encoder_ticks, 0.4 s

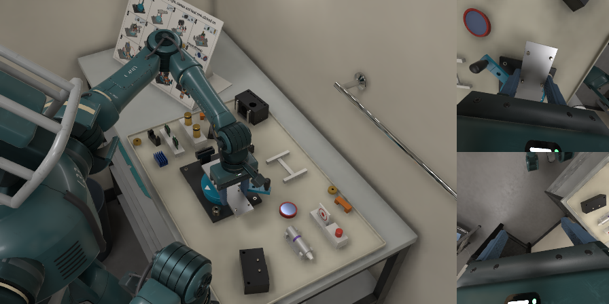R joints 131 48 -103 112 -58 97 -117, 371 -189 1168, 0 0 -100, 0 100 0, 110. L joints 105 67 -117 119 -91 76 -5, 384 298 930, 0 0 -100, -82 -58 0, 49. Torso joints 411. Base. Camera 469 -504 1935, -8 69 -72, 99 12 0
3540,2591,876,3321,1387,3149,715,110,3240,2815,720,3400,1010,2912,1996,49,411,0,0,2048

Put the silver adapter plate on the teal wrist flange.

3540,2592,876,3321,1387,3149,715,110,3205,2805,709,3390,980,2879,2003,39,411,0,0,2048
